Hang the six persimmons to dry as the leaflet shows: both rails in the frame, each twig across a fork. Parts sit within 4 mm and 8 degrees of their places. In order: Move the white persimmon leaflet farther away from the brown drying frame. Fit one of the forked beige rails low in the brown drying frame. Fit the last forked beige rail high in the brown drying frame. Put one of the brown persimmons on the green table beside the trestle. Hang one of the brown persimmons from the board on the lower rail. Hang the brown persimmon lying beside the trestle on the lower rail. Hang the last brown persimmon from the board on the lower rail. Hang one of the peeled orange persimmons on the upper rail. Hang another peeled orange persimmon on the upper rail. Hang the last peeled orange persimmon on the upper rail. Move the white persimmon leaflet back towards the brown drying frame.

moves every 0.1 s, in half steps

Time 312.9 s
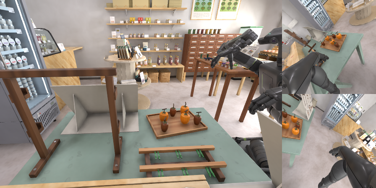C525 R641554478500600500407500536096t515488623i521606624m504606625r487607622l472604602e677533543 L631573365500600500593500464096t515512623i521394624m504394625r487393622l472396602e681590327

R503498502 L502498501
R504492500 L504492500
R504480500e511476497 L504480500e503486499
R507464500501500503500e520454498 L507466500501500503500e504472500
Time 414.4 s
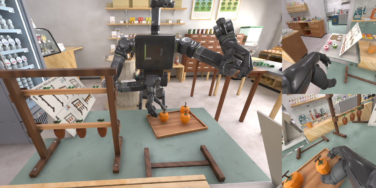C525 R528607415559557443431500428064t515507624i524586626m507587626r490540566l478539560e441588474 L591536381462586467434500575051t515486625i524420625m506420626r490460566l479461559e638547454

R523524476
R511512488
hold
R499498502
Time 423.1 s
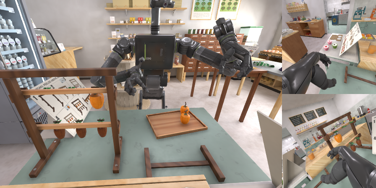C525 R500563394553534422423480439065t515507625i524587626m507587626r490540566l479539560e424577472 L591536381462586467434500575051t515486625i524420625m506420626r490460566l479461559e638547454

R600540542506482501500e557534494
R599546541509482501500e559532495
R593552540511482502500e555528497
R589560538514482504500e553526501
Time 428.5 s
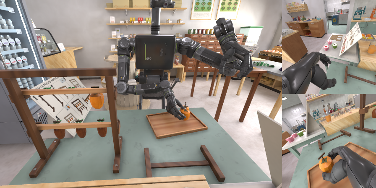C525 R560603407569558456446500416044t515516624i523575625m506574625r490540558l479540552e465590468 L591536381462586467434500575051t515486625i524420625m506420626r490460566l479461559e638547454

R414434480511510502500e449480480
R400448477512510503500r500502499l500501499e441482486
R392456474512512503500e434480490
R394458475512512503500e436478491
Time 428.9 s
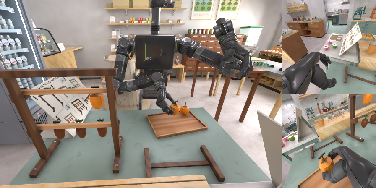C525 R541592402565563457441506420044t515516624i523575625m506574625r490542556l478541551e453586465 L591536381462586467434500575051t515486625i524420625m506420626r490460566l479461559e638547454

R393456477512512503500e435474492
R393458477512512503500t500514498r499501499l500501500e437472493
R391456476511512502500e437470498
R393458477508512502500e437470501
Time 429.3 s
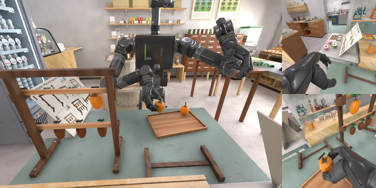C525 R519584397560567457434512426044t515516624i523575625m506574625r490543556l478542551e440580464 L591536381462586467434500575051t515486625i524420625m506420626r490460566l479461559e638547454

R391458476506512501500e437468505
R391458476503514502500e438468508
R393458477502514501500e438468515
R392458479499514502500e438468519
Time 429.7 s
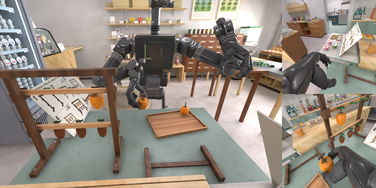C525 R497576392555569454427513433043t515516624i523575625m506574625r489543556l478542551e427574466 L591536381462586467434500575051t515486625i524420625m506420626r490460566l479461559e638547454

R392458479495514501500e439468525
R392460479493514500500e440468528
R394460480490514501500e443468534
R392458479487514502500e446468538
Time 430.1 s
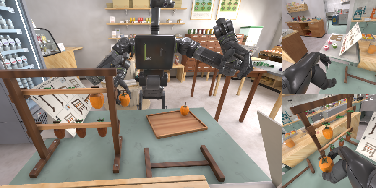C525 R476569386550567446421510439043t515516624i523575625m506574625r489543556l478542551e415567471 L591536381462586467434500575051t515486625i524420625m506420626r490460566l479461559e638547454

R394460480486516501500e449470540
R392460479484516500500
R394462480484516500500
R394460480483514502500
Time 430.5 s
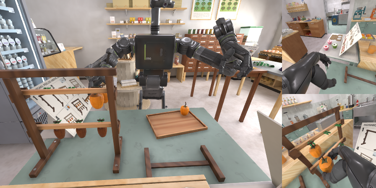C525 R454561381544561434415504447043t514516624i523575625m506574625r489543556l478542551e405562479 L591536381462586467434500575051t515486625i524420625m506420626r490460566l479461559e638547454

R397462477483514502500
R403464472486514501500e475474523
R432474458490512501500e493486496
R463484448493508500500e511498474
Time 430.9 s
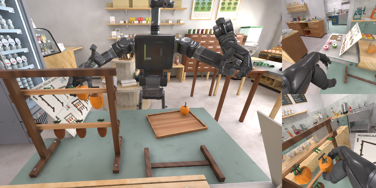C525 R435554374537555425411499455043t514516624i523575625m506574625r489543556l478542551e400557484 L591536381462586467434500575051t515486625i524420625m506420626r490460566l479461559e638547454

R490494462
R498498483
Rt502514498
hold
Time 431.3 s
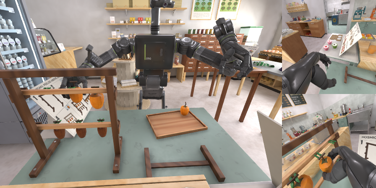C525 R433554369536554424410498456043t514516624i523575625m506574625r489543556l478542551e402558480 L591536381462586467434500575051t515486625i524420625m506420626r490460566l479461559e638547454

hold
hold
R502498501
R503496502
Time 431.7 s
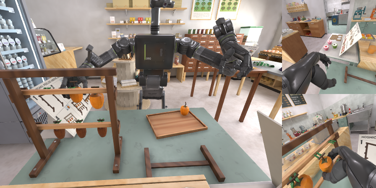C525 R433554369536554424410498456044t515516624i523575625m506574625r489543556l478542551e402558480 L591536381462586467434500575051t515486625i524420625m506420626r490460566l479461559e638547454

R503496502
hold
hold
hold
R498498492499500502500
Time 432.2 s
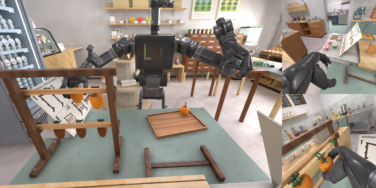C525 R434554369536554424410498456044t515516624i523575625m506574625r489543556l478542551e402558480 L591536381462586467434500575051t515486625i524420625m506420626r490460566l479461559e638547454

R498498480
R499498474501502503500
R501498475
R502502476
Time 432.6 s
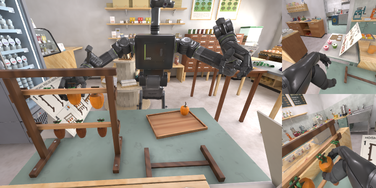C525 R434554364534555424410497457044t515516624i523575625m506574625r489543556l478542551e405559476 L591536381462586467434500575051t515486625i524420625m506420626r490460566l479461559e638547454

R503504479
R500508488
R499512497
R499508502
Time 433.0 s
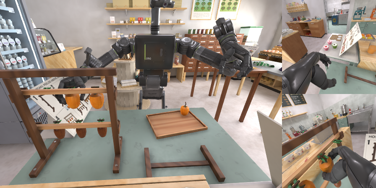C525 R434556361534555424410497457044t515516624i523575625m506574625r489543556l478542551e407560474 L591536381462586467434500575051t515486625i524420625m506420626r490460566l479461559e638547454

hold
hold
R502494501
R500490500
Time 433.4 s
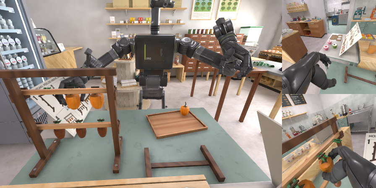C525 R434556361534555424410497457044t515516624i523575625m506574625r489543556l478542551e407560474 L591536381462586467434500575051t515486625i524420625m506420626r490460566l479461559e638547454

hold
hold
R502500501
R502504501
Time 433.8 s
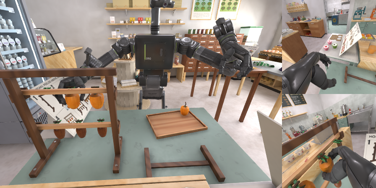C525 R434556360534555424410497457044t515516624i523575625m506574625r489543556l478542551e407560474 L591536381462586467434500575051t515486625i524420625m506420626r490460566l479461559e638547454

hold
R499500502
hold
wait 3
R498498503
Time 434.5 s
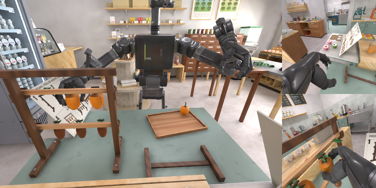C525 R434556360534555424410497457044t515516624i523575625m506574625r489543556l478542551e407560474 L591536381462586467434500575051t515486625i524420625m506420626r490460566l479461559e638547454

hold
hold
hold
R499498502498500499500t500507499i500497499m500497499
Rt499500500i500499500m500499500
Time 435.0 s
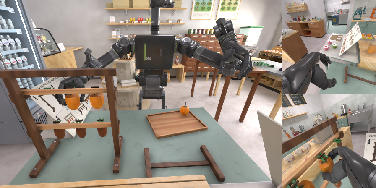C525 R434557360534554423410497457044t515516624i523576625m506574625r489543556l478542551e407560474 L591536381462586467434500575051t515486625i524420625m506420626r490460566l479461559e638547454

R501498503498500499500t500499500i500501500m500501500
Rt500499500i500502500m500502500
Rt500499500i500502500m500503500
Rt500498500i500503500m500503500
Rt500492500i500508500m500509500r500499504l501498502
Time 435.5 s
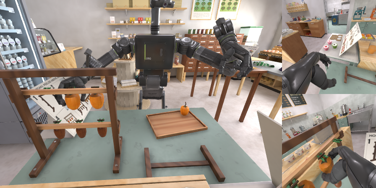C525 R434557360535554423410497457052t515512624i524579625m506578625r489543556l478542551e407561474 L591536381462586467434500575051t515486625i524420625m506420626r490460566l479461559e638547454

R498494508502500501500i500508500m500509500l500499503
R490480524t500496500r500498507l501498505
R483466546502498501500l500499503
R488464565504494500500r500500504e459466543
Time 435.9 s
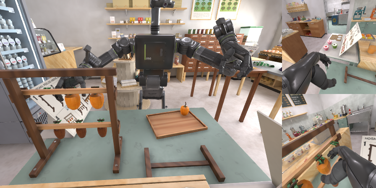C525 R432553366535555424410497456065t515507624i524586625m506586625r490540563l478540556e404559477 L591536381462586467434500575051t515486625i524420625m506420626r490460566l479461559e638547454

R504470572509490501500r500500502l500500502e458462545
R539490571519482499500r500500502
R571512564528474500500
R592524560533470498500r500500502l501500502
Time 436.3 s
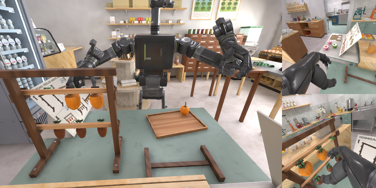C525 R441552380544564438417504445065t515507624i524586625m506586625r490540565l478540558e398553483 L591536381462586467434500575051t515486625i524420625m506420626r490460566l479461559e638547454

R595528560533468498500
R598528559533468498500
R596528558532468500500l500499501
R599530557531468499500e521504464
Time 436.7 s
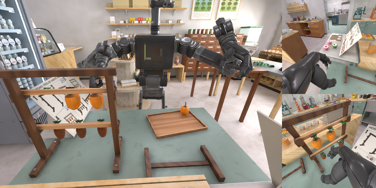C525 R460559393555575464430518431065t515507624i524586625m506586625r490540567l478539560e401553479 L591536381462586467434500575051t515486625i524420625m506420626r490460566l479461559e638547454

R597532556529468498500
R598534554527470497500
R598534550524470495500
R601536545517470494500
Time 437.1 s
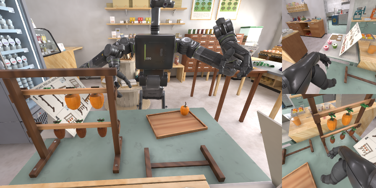C525 R481566405562578490446532422065t515507624i524586625m506586625r490540567l478539560e406556472 L591536381462586467434500575051t515486625i524420625m506420626r490460566l479461559e638547454

R602540543511470493500
R601542540508472491500
R603544537506472490500
R604544532501472487500e546540485
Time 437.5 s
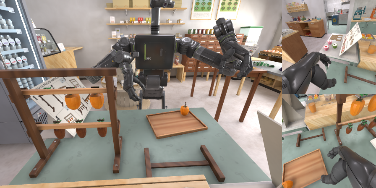C525 R502575413567574507465539415065t515507624i524586625m506586625r490540567l478539560e416564467 L591536381462586467434500575051t515486625i524420625m506420626r490460566l479461559e638547454

R603546530496474486500e545542494
R604550528493476484500e547548502
R604550524489476482500e551550509
R604552521488476481500e550552513
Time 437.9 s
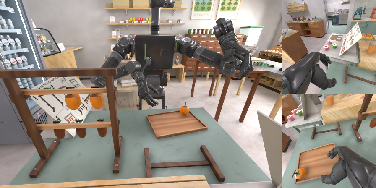C525 R523585418572567516485538409065t515507624i524586625m506586625r490540567l478539560e425573466 L591536381462586467434500575051t515486625i524420625m506420626r490460566l479461559e638547454

R603550518486478480500e551550516
R603552518484478479500e553548517
R601550517484478479500e553542517
R588544516488482481500e548534514
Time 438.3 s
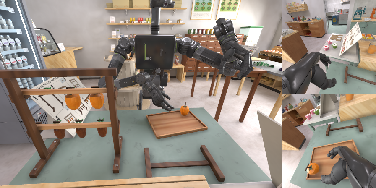C525 R545595422578559522504530405065t515507624i524586625m506586625r490540567l478539560e436583469 L591536381462586467434500575051t515486625i524420625m506420626r490460566l479461559e638547454

R569534512490486485500
R538522506493492492500
R512508503
hold
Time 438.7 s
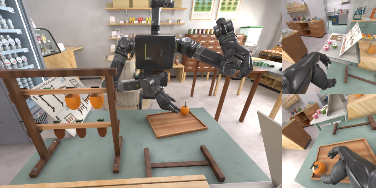C525 R552599424580555524511526404065t515507624i524586625m506586625r490540567l478539560e442586470 L591536381462586467434500575051t515486625i524420625m506420626r490460566l479461559e638547454

hold
hold
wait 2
R497498498
hold
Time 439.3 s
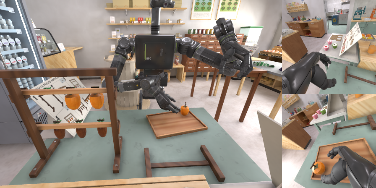C525 R552599423580555524511526404065t515507624i524586625m506586625r490540567l478539560e442586470 L591536381462586467434500575051t515486625i524420625m506420626r490460566l479461559e638547454

hold
hold
R523514509498502499500
R547528515
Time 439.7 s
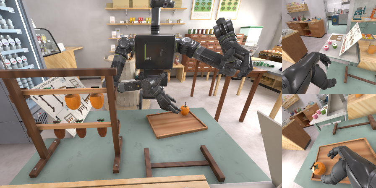C525 R555601424580555523510525404065t515507624i524586625m506586625r490540567l478539560e443586471 L591536381462586467434500575051t515486625i524420625m506420626r490460566l479461559e638547454

R560538521500502500500
R554534518
R545528514500502500500
R534524513
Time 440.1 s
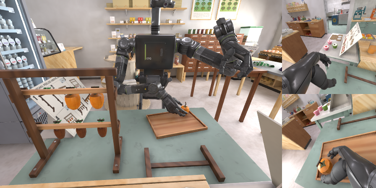C525 R565608427580555522509526404065t515507624i524586625m506586625r490540567l478539560e453591474 L591536381462586467434500575051t515486625i524420625m506420626r490460566l479461559e638547454

R519512507
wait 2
R497498501
hold
Rt500506500i500494500m500494500
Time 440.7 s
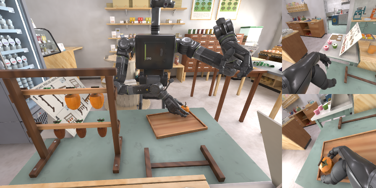C525 R567609427580555522509526404065t515507624i524586625m506586625r490540567l478539560e456592475 L591536381462586467434500575051t515486625i524420625m506420626r490460566l479461559e638547454

Rt500511500i500489500m500489500
Rt500512500i500488500m500488500
Rt500511500i500488500m500488500
Rt500503500i500501500m500498499r500500499l501500499
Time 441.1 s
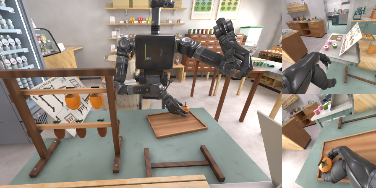C525 R567609427580555522509526404049t515513625i524576626m506578626r490540567l478539560e456592475 L591536381462586467434500575051t515486625i524420625m506420626r490460566l479461559e638547454

Rt501510498i500500499m500497498r500500497l501501498
Rt501516498i499498499m500496498l501501497
Rt500514498i499496499m500494498r500500497
Rt500514498i499492499m500490498r500500497l501500498
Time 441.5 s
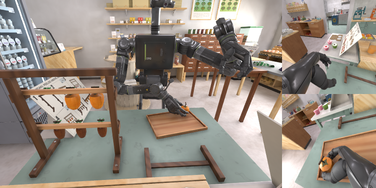C525 R567609428580555522509526404047t516516624i523577625m506579625r490540563l479540557e456592475 L591536381462586467434500575051t515486625i524420625m506420626r490460566l479461559e638547454

Rr500500497l501500498
Rr500500497l500500498
Rr500500497l500500498
hold
R499494502r500501497l500501498
R499474502
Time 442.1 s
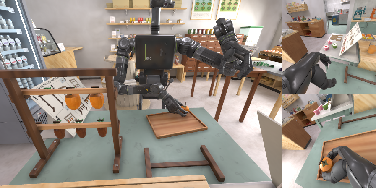C525 R567609428580555522509526404046t515516624i523576625m506578625r490540559l479540553e456592475 L591536381462586467434500575051t515486625i524420625m506420626r490460566l479461559e638547454

R493450500e497490482
R472434493503504502500t501514498r500501498l500501498e485482475
R445432484509510505500e469478473
R419442476514514508500e456476477
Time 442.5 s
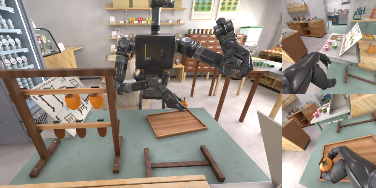C525 R562598426580556521505528404046t515516624i523575625m506578625r490542556l478541551e453589471 L591536381462586467434500575051t515486625i524420625m506420626r490460566l479461559e638547454

R403456472515516511500r500502499e446474482
R394464468516518512500e441472486
R394466468516518512500e440468488
R394466468516518512500e443466487
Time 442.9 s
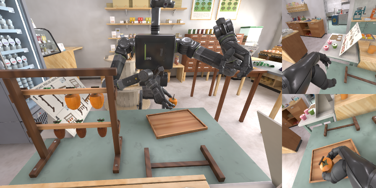C525 R542591419578560517491538408046t515516624i523575625m506578625r490543556l478542551e441584468 L591536381462586467434500575051t515486625i524420625m506420626r490460566l479461559e638547454

R392466467516518512500e443462487
R392466467517518510500
R392466467517518510500
R394466468515520511500
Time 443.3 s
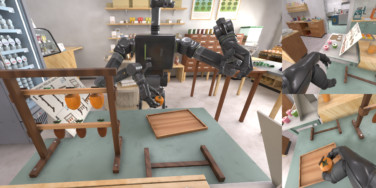C525 R521584412575564515476547415046t515516624i523575625m506578625r490543556l478542551e430577466 L591536381462586467434500575051t515486625i524420625m506420626r490460566l479461559e638547454

R394466468512520511500
R392466467508522509500
R394466468506522506500
R393466470503524506500
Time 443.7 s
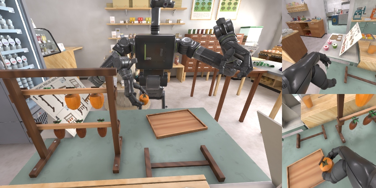C525 R499578405573568508461551423046t515516624i523575625m506578625r490543556l478542551e420569467 L591536381462586467434500575051t515486625i524420625m506420626r490460566l479461559e638547454

R394466471501524505500
R394466471497526505500e451464525
R396468472494526503500
R393466473489528503500
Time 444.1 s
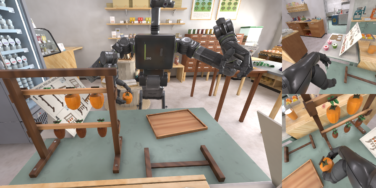C525 R478572398571570494446548431046t515516624i523575625m506578625r490543556l478542551e411563472 L591536381462586467434500575051t515486625i524420625m506420626r490460566l479461559e638547454

R393468473489530503500
R396468472486530501500
R398468473483530502500
R397468475478532501500
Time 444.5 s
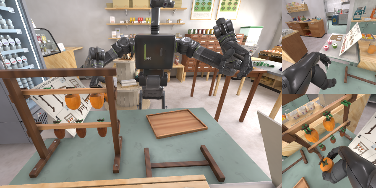C525 R456566391567569473432541439046t515516624i523575625m506578625r490543556l478542551e403558479 L591536381462586467434500575051t515486625i524420625m506420626r490460566l479461559e638547454

R397468475478532501500
R397470475478532501500
R398468473477532500500
R398468473477534500500e484488528
